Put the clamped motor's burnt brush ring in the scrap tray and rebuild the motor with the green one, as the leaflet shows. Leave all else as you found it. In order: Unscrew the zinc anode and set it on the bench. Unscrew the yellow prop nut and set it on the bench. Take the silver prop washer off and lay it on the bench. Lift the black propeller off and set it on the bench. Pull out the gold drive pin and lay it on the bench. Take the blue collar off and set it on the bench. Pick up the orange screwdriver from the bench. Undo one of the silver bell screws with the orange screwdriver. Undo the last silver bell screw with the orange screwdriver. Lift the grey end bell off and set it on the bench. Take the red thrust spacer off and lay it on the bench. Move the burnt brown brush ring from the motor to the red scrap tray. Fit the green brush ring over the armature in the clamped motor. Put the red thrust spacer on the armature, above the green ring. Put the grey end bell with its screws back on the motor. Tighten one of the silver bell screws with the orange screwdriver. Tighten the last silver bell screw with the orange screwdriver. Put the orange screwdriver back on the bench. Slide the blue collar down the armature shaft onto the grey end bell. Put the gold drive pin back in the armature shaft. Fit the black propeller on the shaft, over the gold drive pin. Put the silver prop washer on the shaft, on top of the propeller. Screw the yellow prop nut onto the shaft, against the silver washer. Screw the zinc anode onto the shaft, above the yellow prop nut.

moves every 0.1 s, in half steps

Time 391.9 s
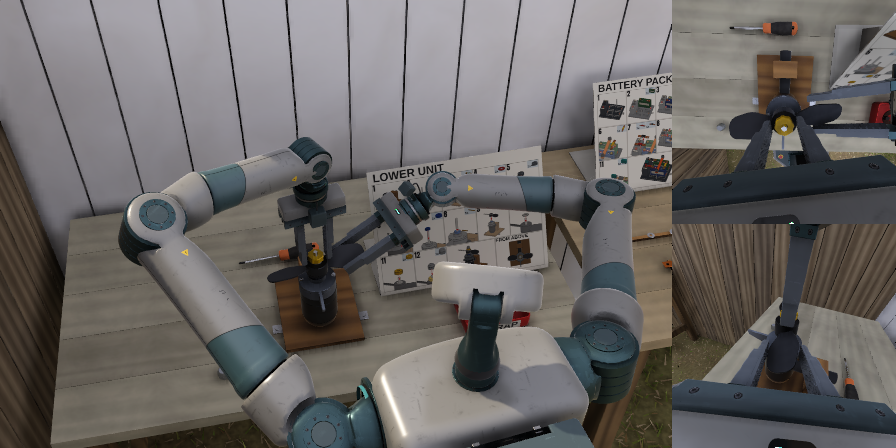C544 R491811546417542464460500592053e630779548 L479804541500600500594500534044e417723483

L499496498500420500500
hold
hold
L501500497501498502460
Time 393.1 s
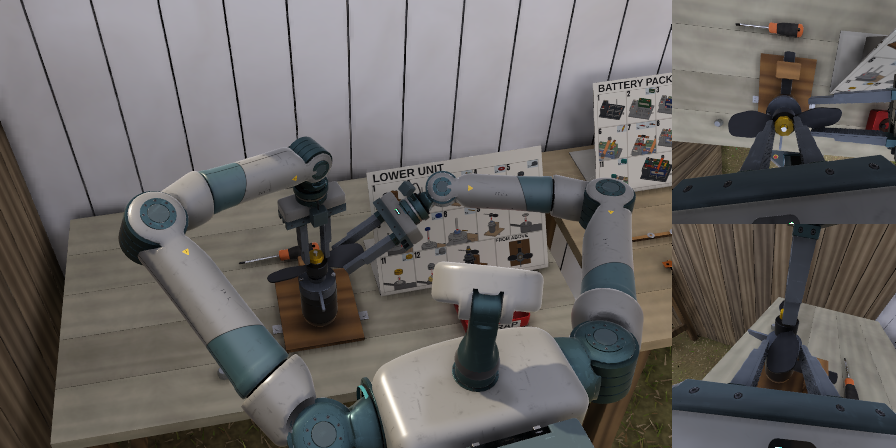C544 R491811546417542464460500592054e630779548 L479803541500600500591500542034e417724483

L501498497500640500500
L501498497500640500500e491536513
L501498497500642500500
L502498496500642500500
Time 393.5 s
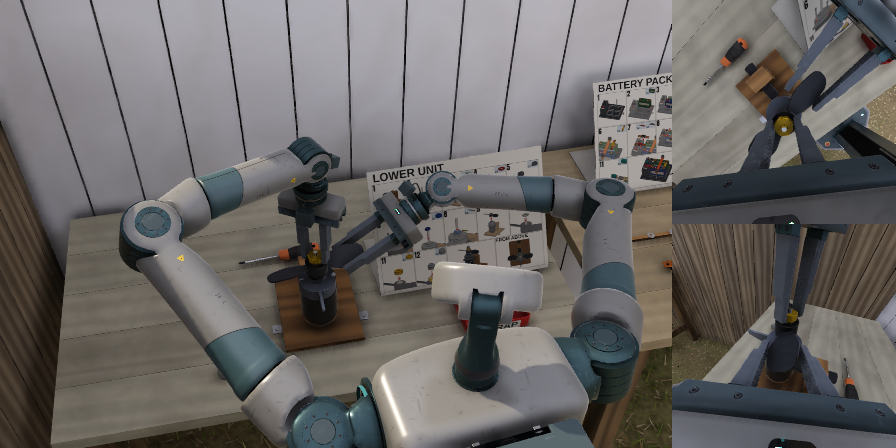C544 R491811546417542464460500592054e630779548 L479803541500600500589500454034e415730485

L501498494501642502500e493532512
L500498496501640502500
L500498496500640500500
R501498497 L500498496500640500500e498530511
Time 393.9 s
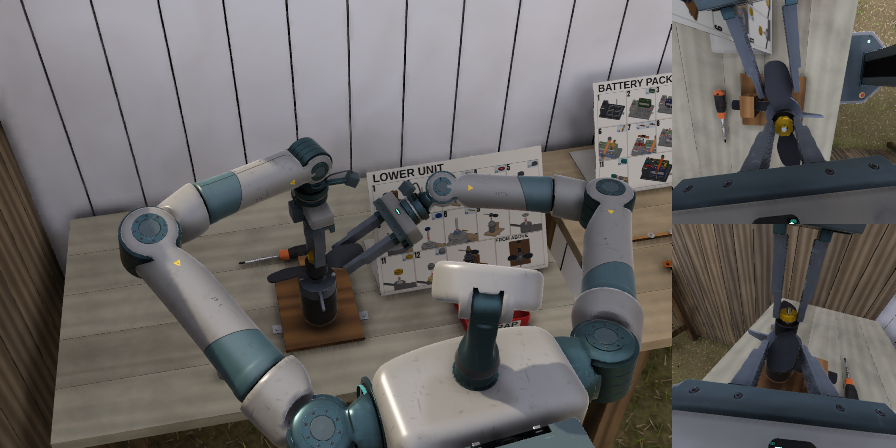C544 R491811546417542464460500592054e630779548 L479804541500600500527500404034e413735486

L501498497500642500500
L501498497501642502500
L501498497501642502500
L501498497501640502500e498526508
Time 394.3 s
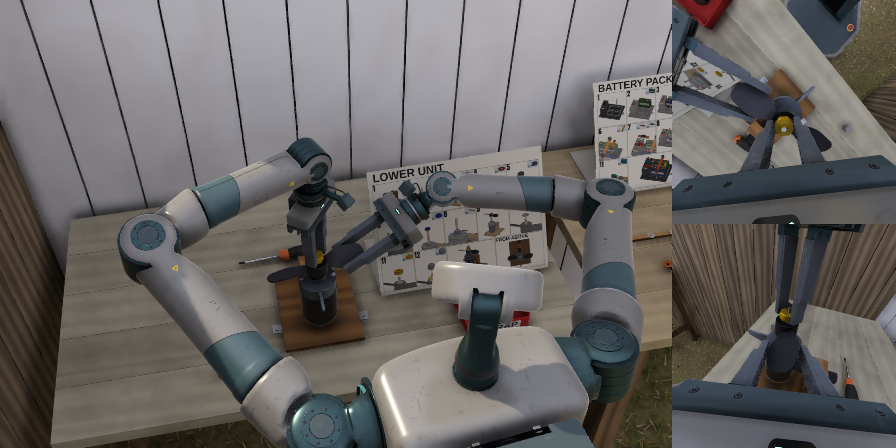C544 R491811546417542464460500592054e630779548 L479804540500600500457500410034e412740487

L501498497501640502500
L499496498501642502500
L499496498501642502500
L499496498500642500500e501524509
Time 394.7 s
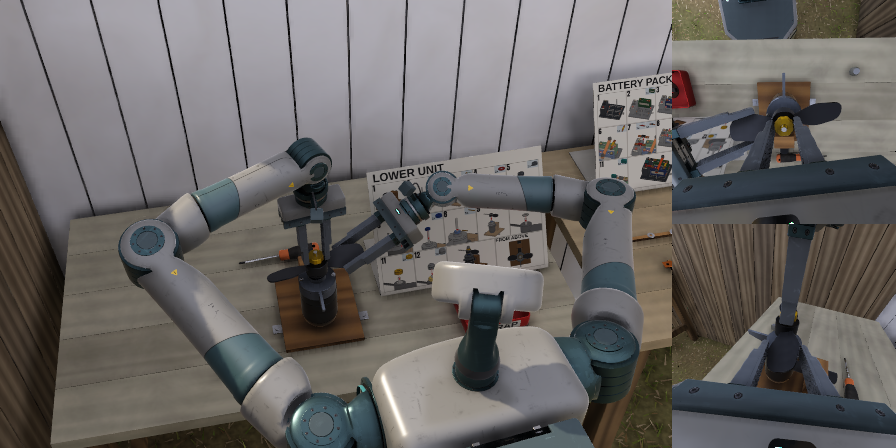C544 R491811546417542464460500592054e630779548 L479804540500600500402500479034e412744488

L501496497501640502500
L501496497501620502500
L501496497501578502500
hold
